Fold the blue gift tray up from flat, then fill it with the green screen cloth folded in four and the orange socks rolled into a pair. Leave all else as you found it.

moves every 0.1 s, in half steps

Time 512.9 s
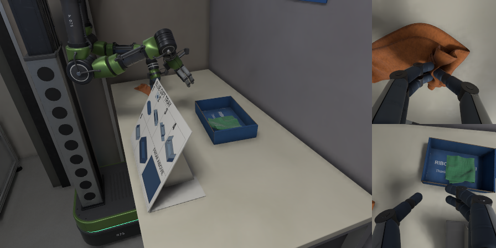C532 R497606514547587516545491411042t500470645i512529647m488529646e396577485 L450648578493599513544515411000t500507643i512491645m488492645e361577591

Lt500496498
hold
Lt500496499i500503499m500503499
Lt500497499
L498500500498500498500i500502499m500502499
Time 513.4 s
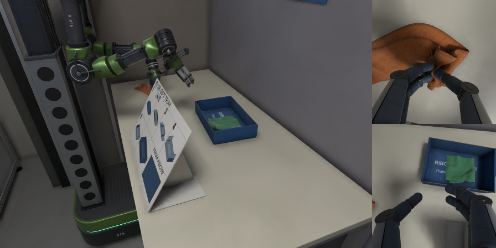C532 R497606514547587516545491411042t500470645i512529647m488529646e396577485 L450648578495599510544511411000t500508644i512492645m488492645e360577591

L498500500485500493500t500504500i500496500m500496500
L498500500472500486500t500515501i500486501m500485501
L498498502461500481500t500523501i500479501m500479501
L498498500456500478500t500520501i500480501m500481501
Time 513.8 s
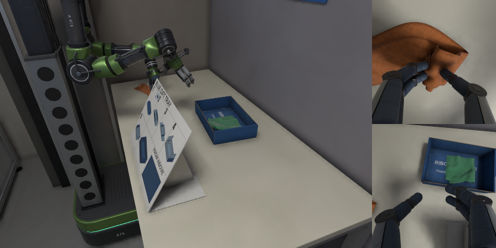C532 R497606514547587516545491411042t500470645i512529647m488529646e396577485 L451648578501600496544496410030t500524645i512477646m488477646e358577590

L498496500454500476500t500512501
L498496500456498476500i500495500
L500494500461498479500
L500494498469498483500
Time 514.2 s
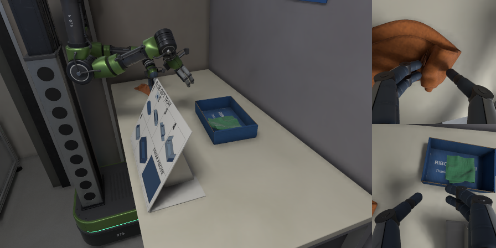C532 R497606514547587516545491411042t500470645i512529647m488529646e396577485 L451647577513595473543470415046t500532646i512469646m488469647e356576586

L501494496
L502496492493500496500
L502498490503500503500
L504498489513500507500
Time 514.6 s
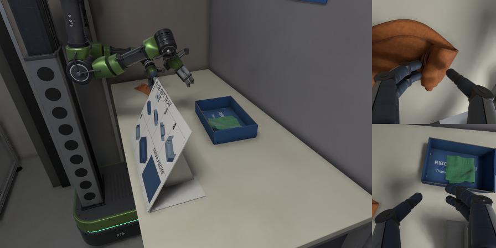C532 R497606514547587516545491411042t500470645i512529647m488529646e396577485 L451647576515594469542466416046t500532646i512469646m488469647e356576586

L504500489519500508500
L505500487524500511500
L505504487530500515500
L505506485535500518500
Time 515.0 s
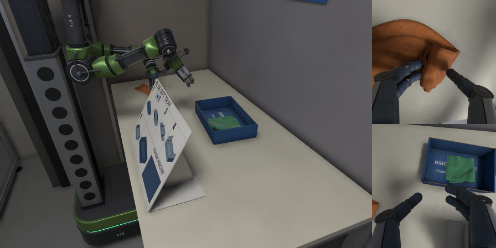C532 R497606514547587516545491411042t500470645i512529647m488529646e396577485 L452647575509598482544480412046t500532646i512469646m488469647e356576588

L505508487539500519500
L504508489539500519500
L504508493539500519500
L503508495535500516500
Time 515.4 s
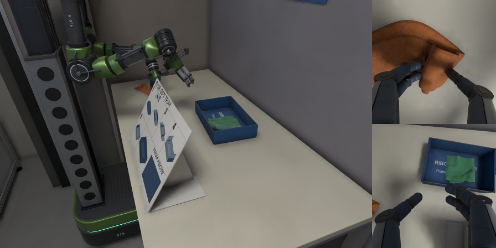C532 R497606514547587516545491411042t500470645i512529647m488529646e396577485 L453649573498600503545503411046t500532646i512469646m488469647e360577591

L501508496532500515500
L500506498524500511500
hold
L498502500507500504500
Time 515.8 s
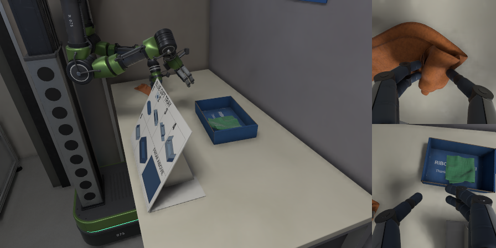C532 R497606514547587516545491411042t500470645i512529647m488529646e396577485 L453650573493599515544516412046t500532646i512469646m488469647e365578591

hold
Lt500501500
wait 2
L498498502t500503500i500499500m500499500
L498494502
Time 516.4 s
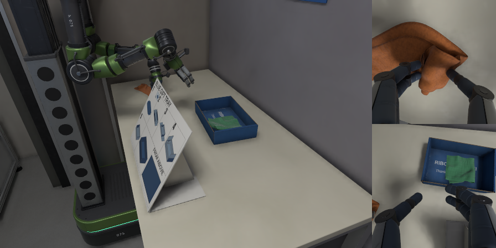C532 R497606514547587516545491411042t500470645i512529647m488529646e396577485 L453650573492598516544518412047t500533645i512469646m488469647e365578591

L496486501t500503500
L496478501i500499500m500499500
L498474498502496500500t500502500
L499472494502492500500t500500501
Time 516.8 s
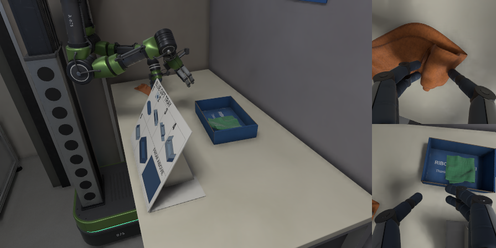C532 R497606514547587516545491411042t500470645i512529647m488529646e396577485 L453647573492598516544518412050t500535645i512468646m488468647e365578591

L503476486503486503500t500499500
L504480480505480503500
L509492479505478503500
L510502480505478503500
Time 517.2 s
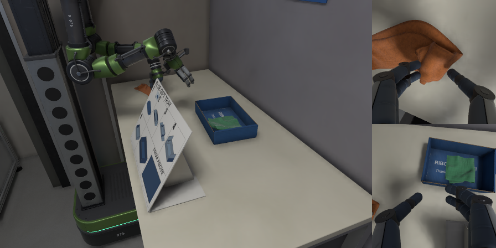C532 R497606514547587516545491411042t500470645i512529647m488529646e396577485 L454644571488598518553521418049t500534645i512468646m488468647e366578592

L512512484502482500500
L509520488500484500500
L506524493498490498500
L501526496497494497500
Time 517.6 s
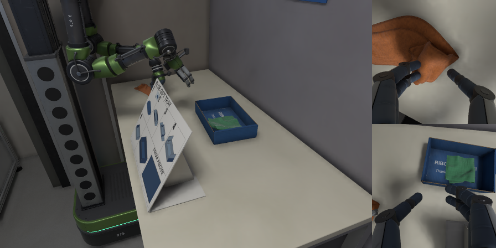C532 R497606514547587516545491411042t500470645i512529647m488529646e396577485 L455647569487598517559522422049t500534645i512468646m488468647e368578591

L500522498495498495500
L498518500
hold
hold
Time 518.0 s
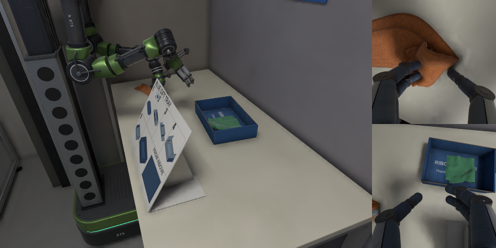C532 R497606514547587516545491411042t500470645i512529647m488529646e396577485 L456650569489598515560519422049t500534645i512468646m488468647e368578591

hold
hold
hold
L494498499500512500500t500492500i500508500m500508500
L490494500500524500500t500488500i500512500m500512500
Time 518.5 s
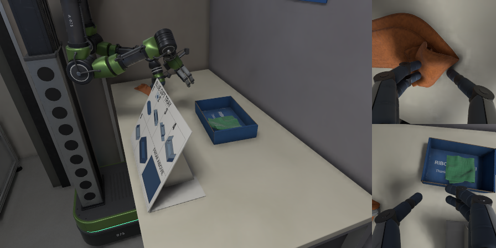C532 R497606514547587516545491411042t500470645i512529647m488529646e396577485 L455650569489598515558519421043t500530645i512471646m488471647e368578591

L486494499502536500500t500488500i500512500m500512500
L485496501503540503500t500488500i500512500m500512500
L485502501505538503500t500497499i500502499m500503499
L489504504505532503500t500491497i500507498m500507498
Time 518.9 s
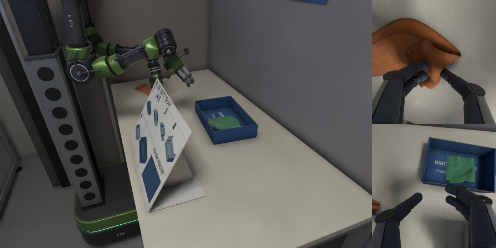C532 R497606514547587516545491411042t500470645i512529647m488529646e396577485 L453650569491598519541521411021t500519645i512481646m488482646e368578591

L490504506503522503500t500486494i500511496m500511496
L492502507503512503500t500485495i500512497m500512497
L494502507506504501500t500490497
L494500507508502502500i500507498m500507498
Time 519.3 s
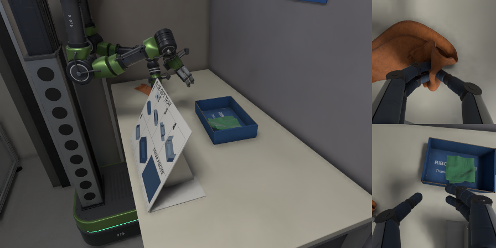C532 R497606514547587516545491411042t500470645i512529647m488529646e396577485 L453650570492597522534524409005t500509642i512487645m488488645e368578591

L494500507508500502500t500493498i500508498m500508498
L494498509504500501500
L494498507494500499500t500494498i500507498m500507498
L494496509487500495500i500506498m500506498
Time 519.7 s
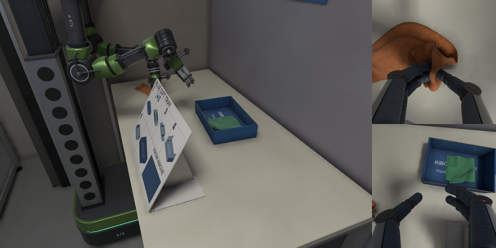C532 R497606514547587516545491411042t500470645i512529647m488529646e396577485 L452650571491597524534526409004t500510643i512488645m488489645e368578591

L497496505487500495500t500496499i500505498m500504498
L497498505491500496500t500498500i500503499m500503499
Lt500499500m500502499
Lt500499500i500502500m500501500
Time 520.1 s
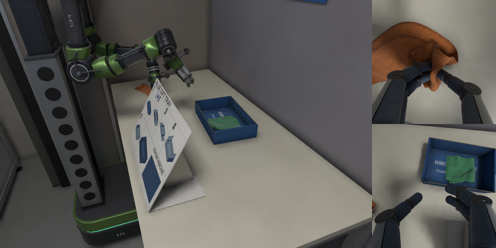C532 R497606514547587516545491411042t500470645i512529647m488529646e396577485 L452650572493598518534519408006t500511643i512488645m488489645e366578591

Lt500500501i500501500
Lt500501501m500501500
Li500501500m500501500
hold
Li500500501m500500501
Lt500501500
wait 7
L498498500495500497500
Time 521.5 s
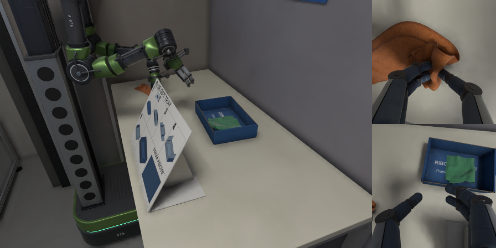C532 R497606514547587516545491411042t500470645i512529647m488529646e396577485 L452650572493598518534519408009t500514645i512487647m488488647e365578591

L498496502491500496500t500497500i500502499m500502499
L497494503487500495500t500493498i500505498m500505498
L495494503487500495500t500489496i500508497m500508497
L495496503t500489496i500509497m500509497
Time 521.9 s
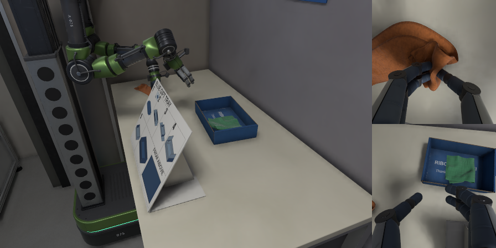C532 R497606514547587516545491411042t500470645i512529647m488529646e396577485 L452649572495599512534513407005t500511644i512489646m488489646e364578591

hold
Li500508497m500508497
Lt500491496
hold
hold
Li500509497
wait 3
L500496498498500500500t500489495i500510496m500510496
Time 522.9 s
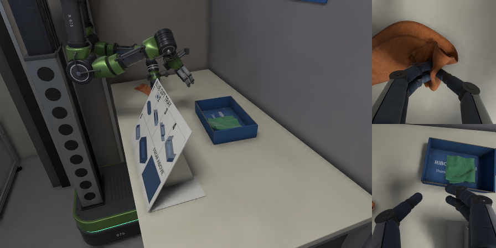C532 R497606514547587516545491411042t500470645i512529647m488529646e396577485 L452649572496599510535511407004t500510644i512489646m488489646e363577591

L501494496t500488495m500511496
L506490489497500497500i500511495
L512488482495500497500t500488494
L520488476
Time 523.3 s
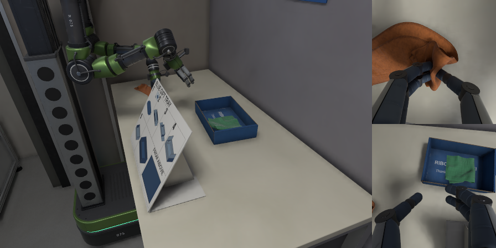C532 R497606514547587516545491411042t500470645i512529647m488529646e396577485 L453648571497600509535509407003t500510644i512489646m488490646e363577591

L524490473494500499500m500511495
L527492471494500499500
L527492469494500499500
L527490471495500497500
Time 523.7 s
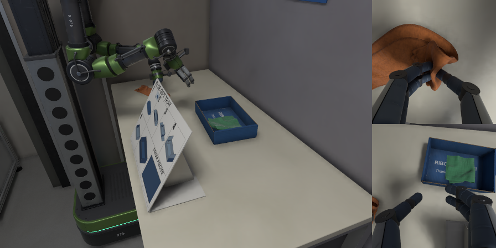C532 R497606514547587516545491411042t500470645i512529647m488529646e396577485 L457647566497600506535506406003t500510644i512489646m488490646e367578591

L524490473495500497500
L518490481489500496500
L513490488483500492500
L504490499475500491500
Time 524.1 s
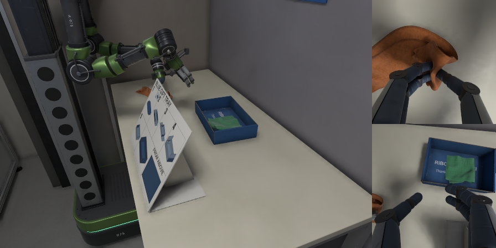C532 R497606514547587516545491411042t500470645i512529647m488529646e396577485 L460645563499600501535501406003t500510644i512490646m488490646e370578591

L499492506472500488500
L496492509468500487500
L496492511468500487500
L493494513468498487500
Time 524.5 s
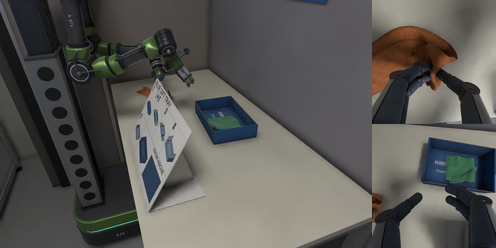C532 R497606514547587516545491411042t500470645i512529647m488529646e396577485 L460644563506599485534484407003t500510644i512490646m488490646e366578591

L493496515470498487500
L492498517470496487500
L492500517470494487500
L492502517468494487500
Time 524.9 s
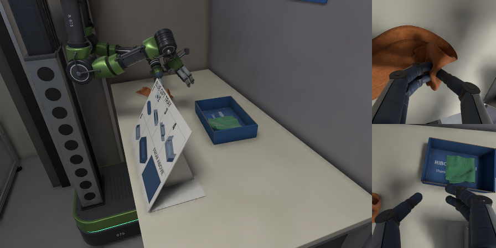C532 R497606514547587516545491411042t500470645i512529647m488529646e396577485 L460643565512594469534467412003t500510644i512490646m488491646e363577589

L492502517468494487500
L492502517470494487500m500510496
L490504516470494487500
L490508518470494487500
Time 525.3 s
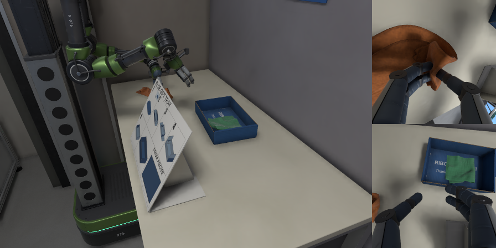C532 R497606514547587516545491411042t500470645i512529647m488529646e396577485 L459644568520587455534451420003t500510644i512490646m488491646e362577588

L490510518470496485500
L490512518470496485500
L490512516472496486500
L491510512476496489500
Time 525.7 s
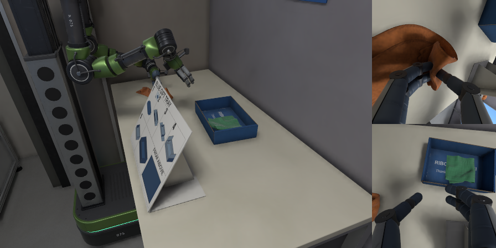C532 R497606514547587516545491411042t500470645i512529647m488529646e396577485 L458645570527577442532436430003t500510644i512490646m488491646e364577587

L494508509483496492500
hold
hold
L498500500498500500500
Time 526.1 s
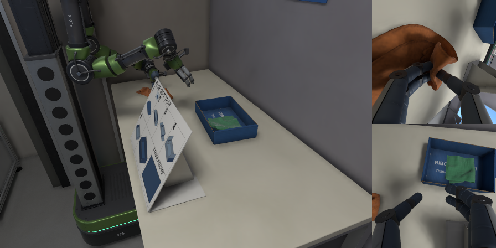C532 R497606514547587516545491411042t500470645i512529647m488529646e396577485 L457646571530571437531430436003t500510644i512490646m488491646e366578587

hold
hold
hold
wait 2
L495500503
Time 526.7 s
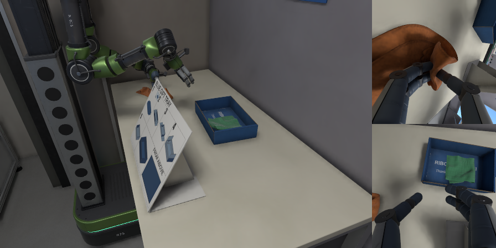C532 R497606514547587516545491411042t500470645i512529647m488529646e396577485 L457646571530571436531430436003t500510644i512490646m488491646e366578588

L494502507t500494497i500504498m500504498
L492504510504500501500t500509500i500490500m500490500
L491504512507500504500t500522501i500478501m500478501
L491502512513500505500t500525502i500477501m500476501
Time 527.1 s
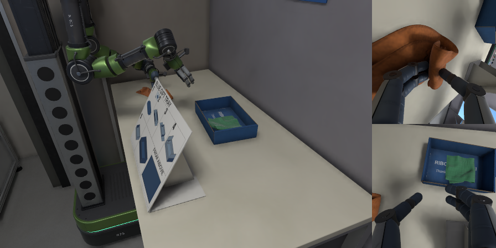C532 R497606514547587516545491411042t500470645i512529647m488529646e396577485 L457647572530572437531431435018t500518644i512482646m488483646e366578587

L494502511519500508500t500519501
L492502510526500512500t500508500i500491500
L492502509533500517500i500493500m500492500
L492502509539500519500i500493501m500491501
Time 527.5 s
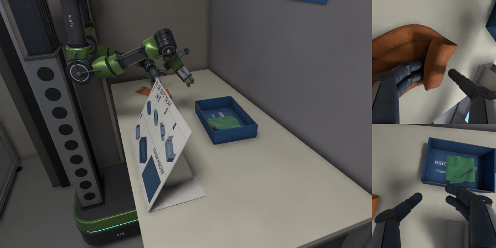C532 R497606514547587516545491411042t500470645i512529647m488529646e396577485 L456647575524582449535443426049t500535645i512469646m488470646e363577586

L494500509541500519500i500492501m500491501
L494500507541500519500m500491501
L494498507541500519500
L495496505539500519500m500493501
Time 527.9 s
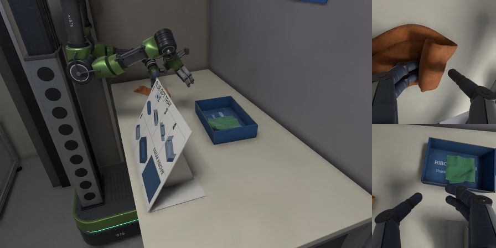C532 R497606514547587516545491411042t500470645i512529647m488529646e396577485 L455648576515594468540465415055t500535645i512463647m488464646e360577587

L497494505537500518500
L497492503537500518500i500501500
L497488503539500519500i500503500m500501500
L498484502541500519500m500504500
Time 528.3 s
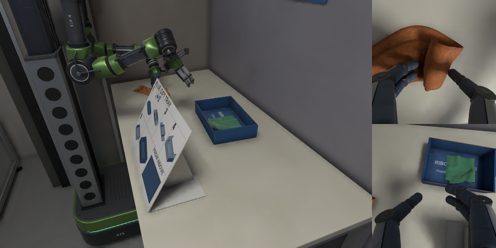C532 R497606514547587516545491411042t500470645i512529647m488529646e396577485 L454647578505599488542487410056t500535645i512464647m488461647e360577588

L500478500541500517500i500503500m500505500
L501472496539500517500
L504468493537500516500
L505468485532500515500
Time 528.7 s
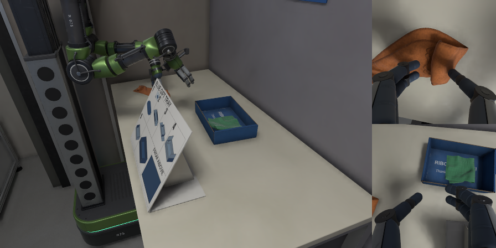C532 R497606514547587516545491411042t500470645i512529647m488529646e396577485 L454643578496599509542510410053t500535645i512466647m488465647e363577590

L508472481528500512500
L506480483
hold
L499494496503500503500
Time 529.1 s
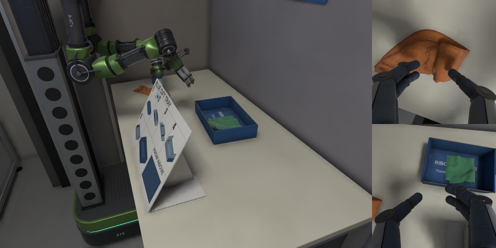C532 R497606514547587516545491411042t500470645i512529647m488529646e396577485 L455640575492598519542521412053t500535645i512466647m488465647e367578591

hold
L498500500
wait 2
L500500498
L501502494
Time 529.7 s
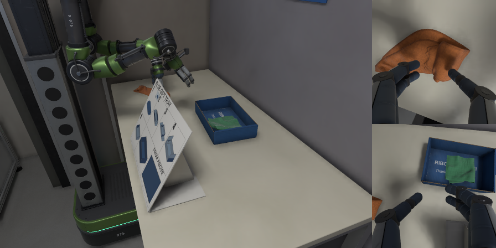C532 R497606514547587516545491411042t500470645i512529647m488529646e396577485 L455640575491598519542521412053t500535645i512466647m488465647e368578591

L504504489500504500500
L506506481500506500500
L509508477500508500500
L509510475500510500500
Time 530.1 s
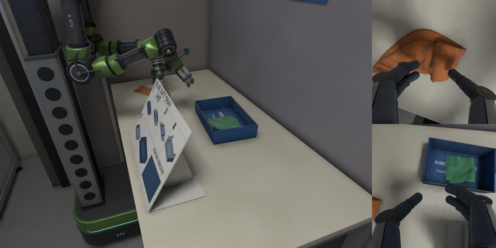C532 R497606514547587516545491411042t500470645i512529647m488529646e396577485 L456641573491598520539522411053t500535645i512466647m488465647e369578591

L509512475500510500500
L507516475502512500500
L505518477502512500500
L503520478504514501500
